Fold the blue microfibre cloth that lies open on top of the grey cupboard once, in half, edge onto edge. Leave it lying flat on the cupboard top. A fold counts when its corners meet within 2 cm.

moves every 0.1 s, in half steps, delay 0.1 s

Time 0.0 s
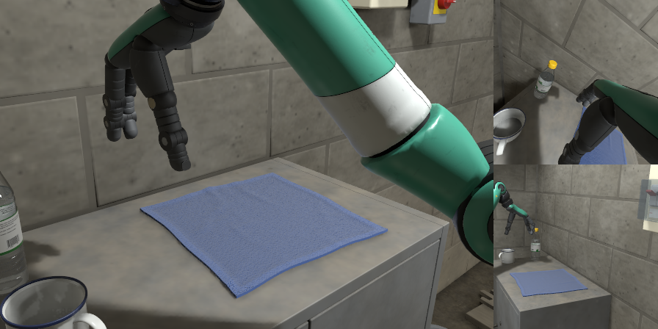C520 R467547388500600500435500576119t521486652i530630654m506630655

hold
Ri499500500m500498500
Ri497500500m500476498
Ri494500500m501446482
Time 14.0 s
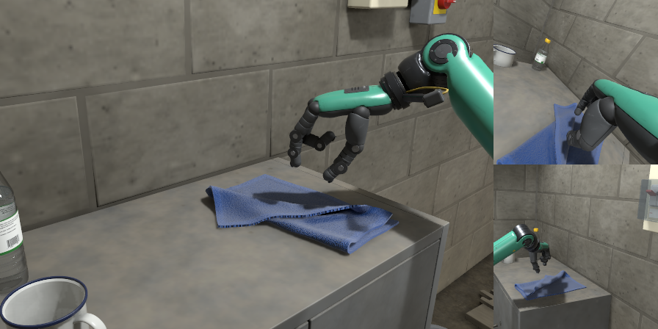C520 R526575443468595504408468523024t521528653i522589654m509554593

R451504491531488488500
R452504493531490488500
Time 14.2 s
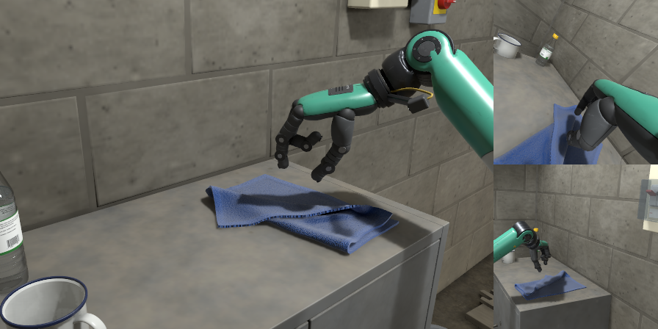C520 R521575442473595514405471515024t521528653i522589654m509554593

R452506493529490486500
R452508493529488486500
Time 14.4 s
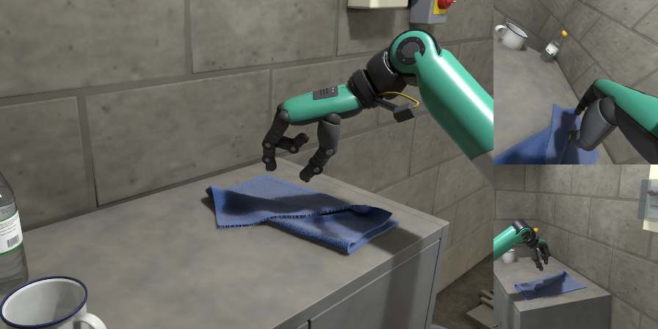C520 R515576442477594524404475508024t521528653i522589654m509554593

R454512493531488486500
R454514493531490486500
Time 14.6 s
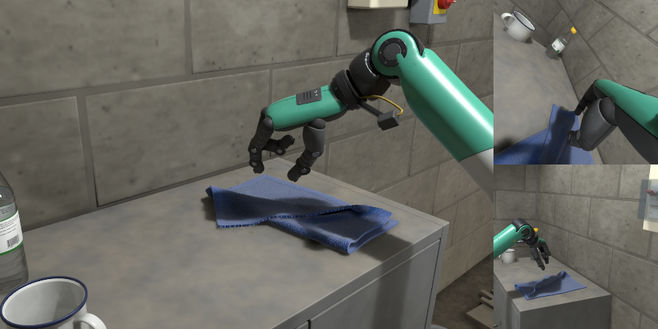C520 R510577442481592534402480501024t521528653i522589654m509554593

R456516492529490486500
R458520494527488488500
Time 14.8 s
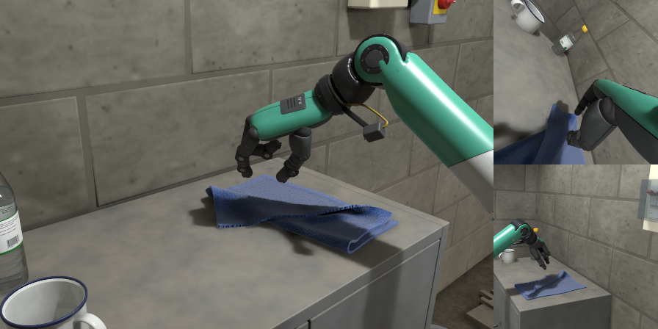C520 R505578442485588544401486495024t521528653i522589654m509554593

R462524496528490490500
R470530498520494493500
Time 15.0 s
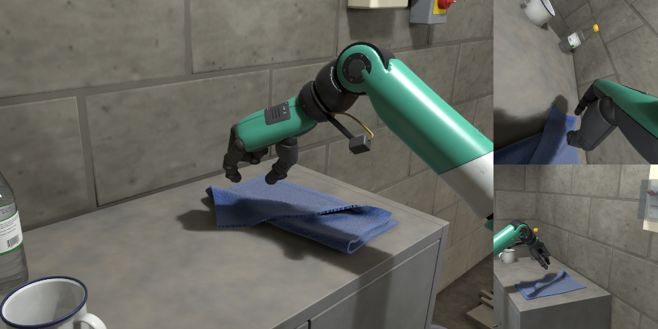C520 R500580441487584553401492489024t521528653i522589654m509554593

R478534497510496495500
R488522499
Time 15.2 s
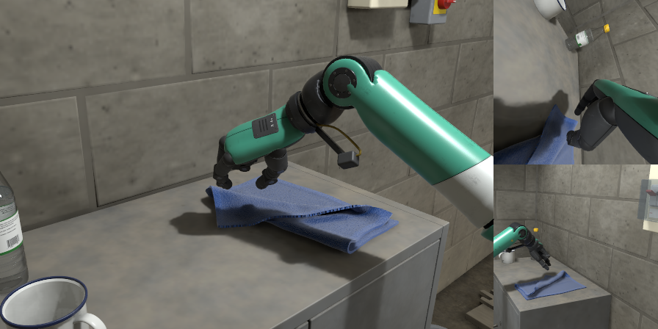C520 R497583441489580559401496486024t521528653i522589654m509554593

hold
hold
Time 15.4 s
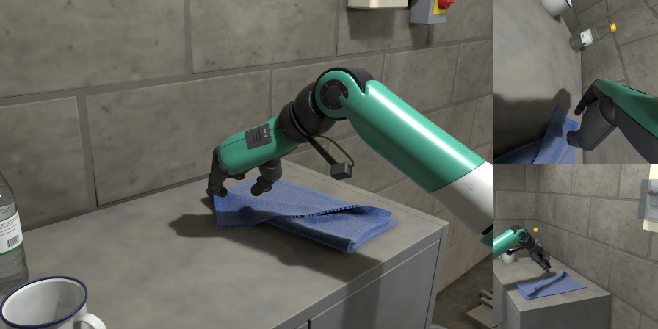C520 R495586441489579561401497486024t521528653i522589654m509554593

R504518494500496500500
R505538490500492500500
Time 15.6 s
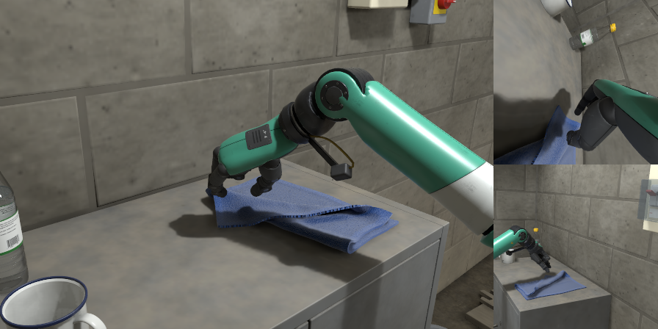C520 R495586441489579560401497485024t521528653i522589654m509554593

R505546490500492500500
R504544494
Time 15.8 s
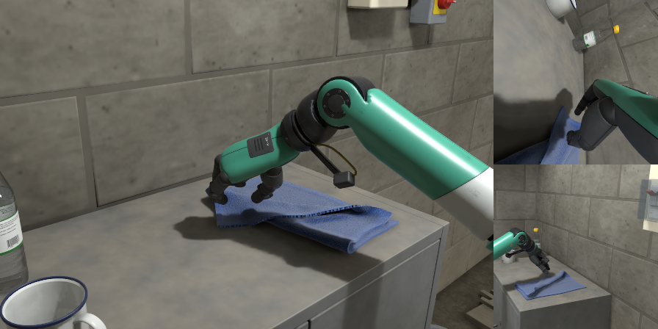C520 R496590440487579560402497483024t521528653i522589654m509554593

R502534498500498500500
R502524498
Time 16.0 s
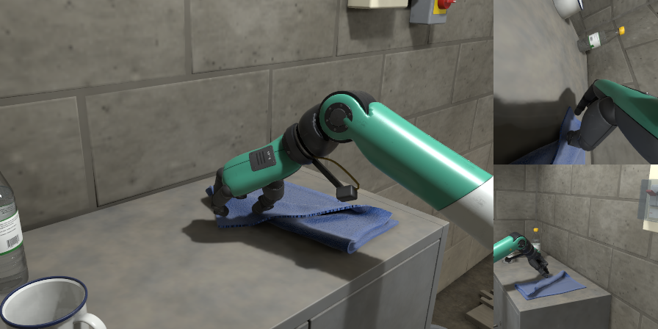C520 R496595439486579560402497481024t521528653i522589654m509554593

R502514498
R500510500
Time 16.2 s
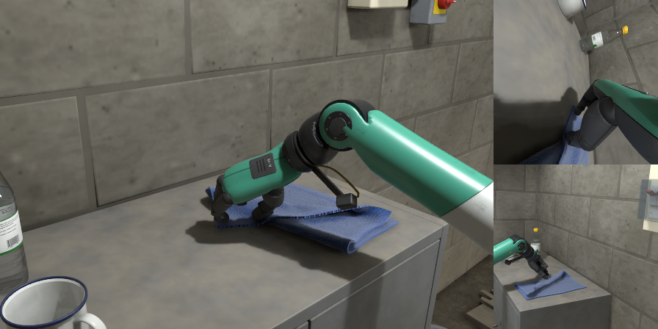C520 R496597439486579560402497480023t519528653i522589654m509554593

Rt503504500i500497500m500500499
Rt504508499i501493499m500499496
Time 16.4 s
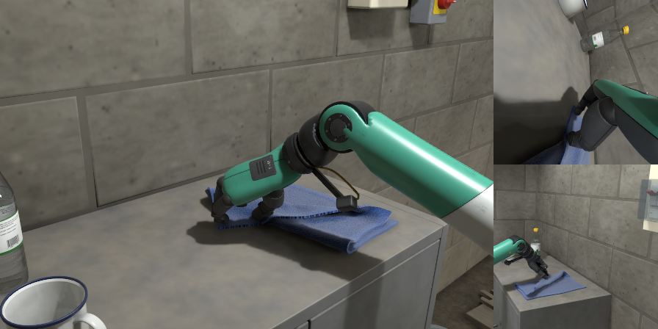C520 R496598439486579560402497480023t518528653i522589654m509554593

Rt504512498i501490498
R506506502t505519496i503483496m500500496
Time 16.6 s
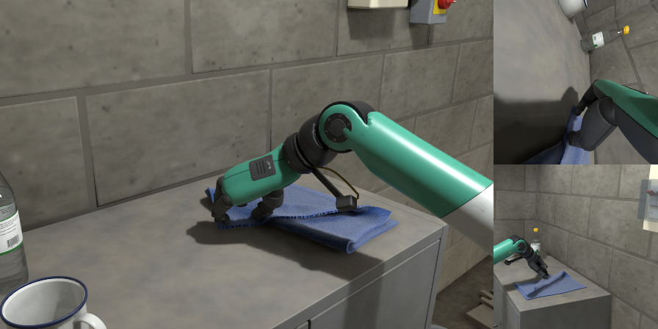C520 R496598439486579560402498480021t518529653i522586654m509554592

R512506501t505520495i503482495m500500496
R514506501t504516496i502485496m500500496
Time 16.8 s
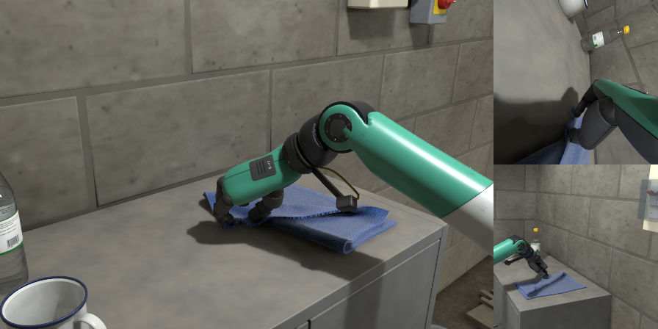C520 R496598439486579560402498480008t519538651i524579653m509553589

R512504501t502510498i501490498m500500496
R510504501t501509498i501491498m500500496
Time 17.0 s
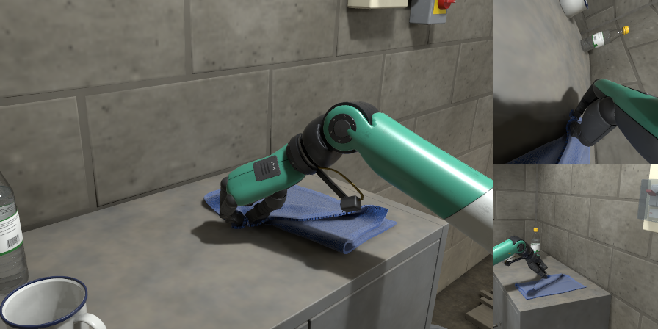C520 R498598439486579560402497480000t522547649i525571651m509553586

R510504501500500500500t502511497i502489497m500500496
R510504501t502512496i502487496m500500496
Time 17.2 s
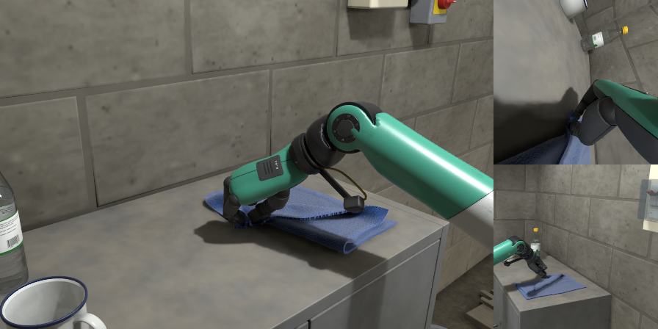C520 R499598439485579560402497480000t522548650i525571652m509553584

R508504502t502513496m500501497
R508504502i502486495
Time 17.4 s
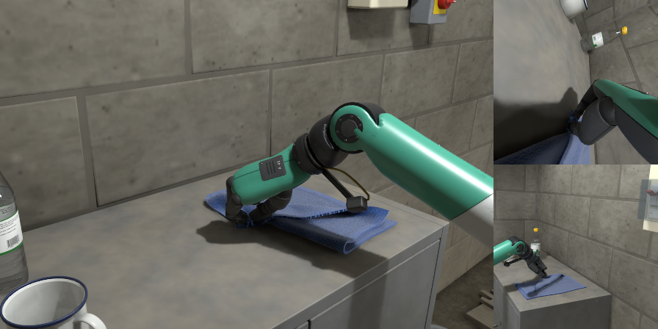C520 R500598440485578560402496480000t522548650i525570652m509553581

R508504502t502514496m500502499
Ri503485495m500502499
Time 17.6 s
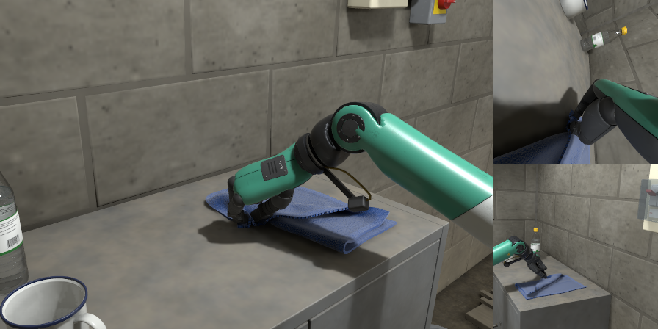C520 R500598440485578560402496480000t522548650i525570652m509554580

Rt502514495
Rt502515495i503484495
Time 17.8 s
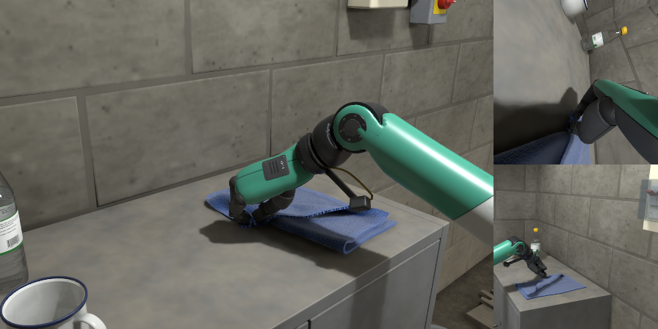C520 R501598440485578560402496480000t522549651i525571653m509556579

hold
Ri502483494
Rt502517494
Ri503483493
hold
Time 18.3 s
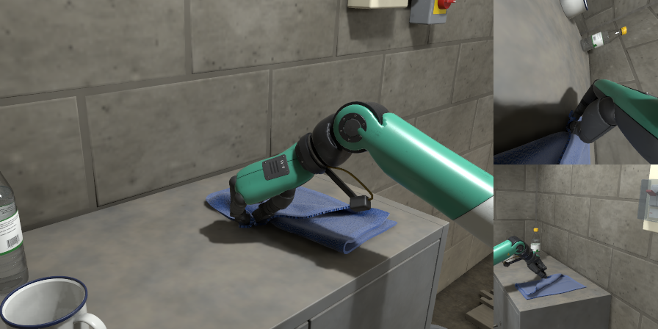C520 R501598440485578560402497480000t522548651i525570653m509556579

Ri503482493
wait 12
R502496506492502502500
R505486512484506505500
R505476518478508507500
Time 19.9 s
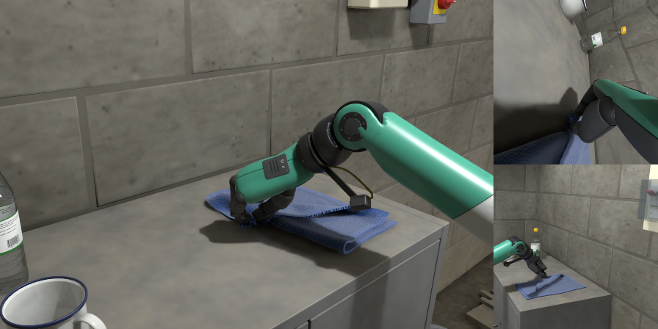C520 R501598440485580558402495481000t522548651i525570653m509556579

R505470522474510509500
R507470526473510512500
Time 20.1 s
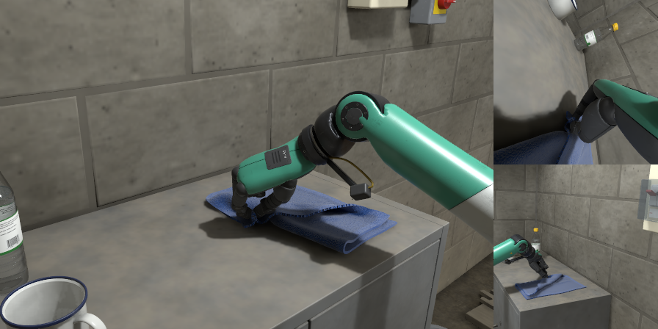C520 R501595442484584552402491484000t522548651i525570653m509556579

R508472528473510512500
R508474530475510511500
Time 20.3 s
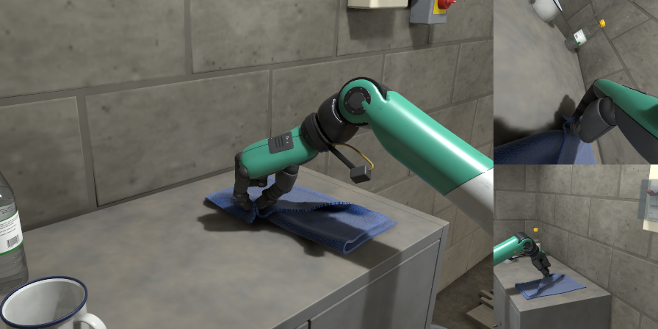C520 R502592444482588544402485490000t521548651i525570653m509556579

R508476530475510511500
R508476530473510512500
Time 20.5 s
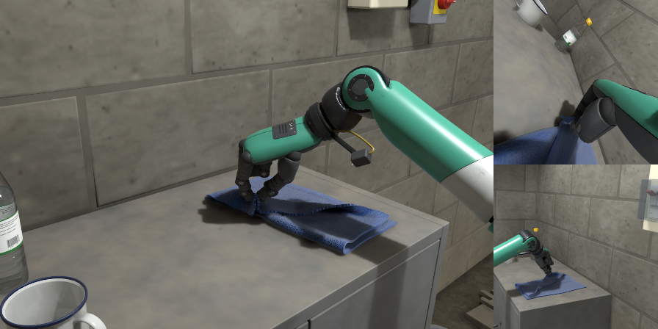C520 R503590447480591536402480495000t521548651i525570653m509556579

R510476532472510510500
R510478532474508509500
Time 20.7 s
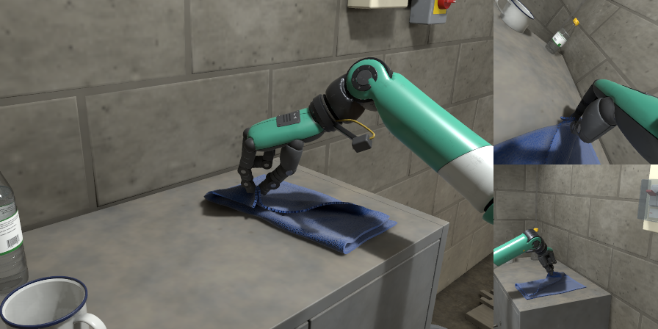C520 R504587450477594527403476501000t521548651i525570653m509556579

R508480532475508511500
R510482532473510512500
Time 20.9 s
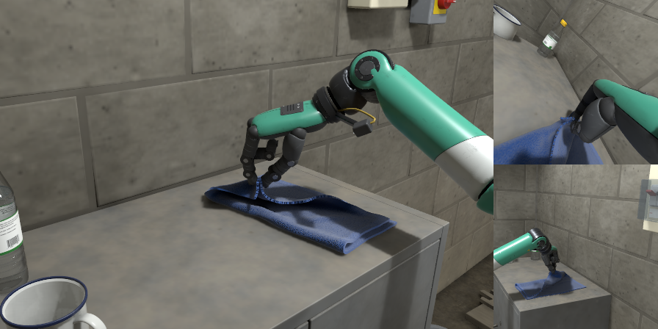C520 R505585453474595518404472507000t521548651i525570653m509556579

R510482532473510512500
R510484533475510511500
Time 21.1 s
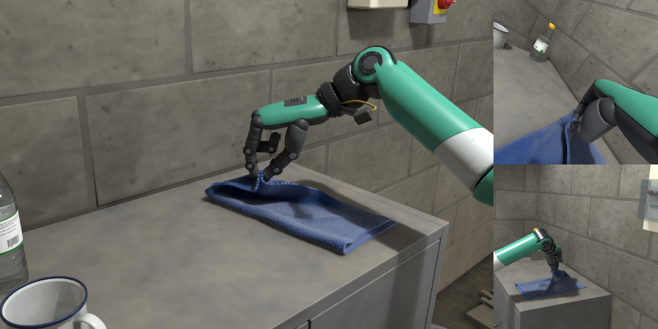C520 R506583456470595509406469514000t521548651i525570653m509556579

R510486535475510511500
R510490535475510511500
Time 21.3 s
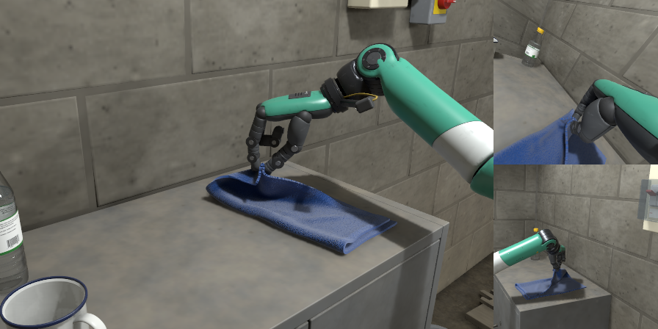C520 R506581459466594500408467520000t521548651i525570653m509556579

R510496532478510509500
R507498518488506505500
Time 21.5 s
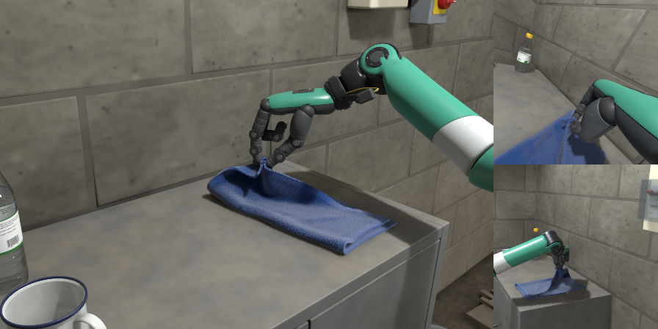C520 R507579463462592492410465527000t521548651i525570653m509556579

R502498504496502502500
R500500500
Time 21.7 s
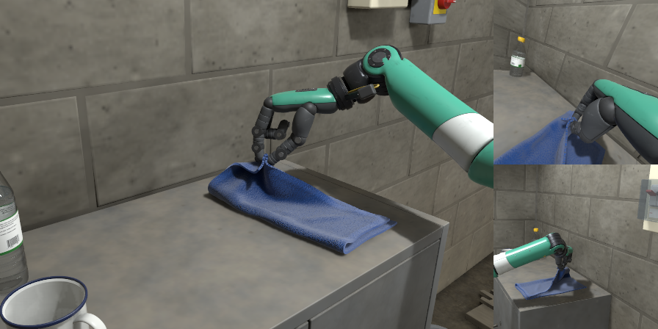C520 R508579465460591488412465531000t521548651i525570653m509556579

hold
hold
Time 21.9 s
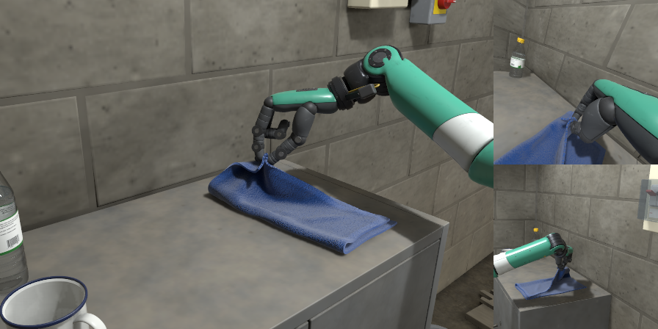C520 R508579465459591488412465532000t521548651i525570653m509556579

R505502514492504502500
R507506526482506507500
